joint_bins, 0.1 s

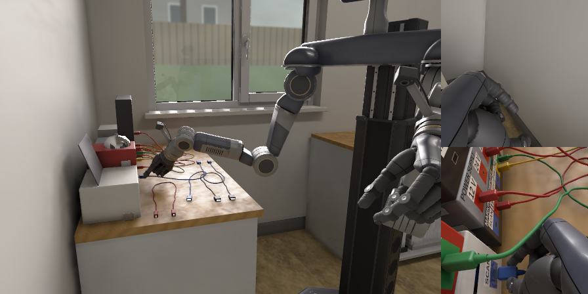R joints 52 26 -19 80 -23 -68 121, 475 -614 803, 71 -31 -64, -58 -76 -28, 4, tips 7 33 124, 16 58 126, 6 45 63, -10 43 56, -22 42 51. L joints -1 27 20 121 5 -91 47, 526 265 995, 56 -47 -68, -65 -76 -1, 18, tips 15 -24 124, 15 -71 125, 6 -43 74, -10 -40 66, -21 -39 60. Torso joints 522. Base. Camera 934 437 1175, -60 -76 -23, -79 62 0

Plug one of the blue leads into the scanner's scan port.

128 128 128 128 128 128 128 0 128 128 128 128 128 128 128 128 128 128 128 128 128 128 128 128 128 128 128 128 128 128 49 128 128 128 128 128 128 128 128 128 128 128 128 128 128 128 128 128 128 128
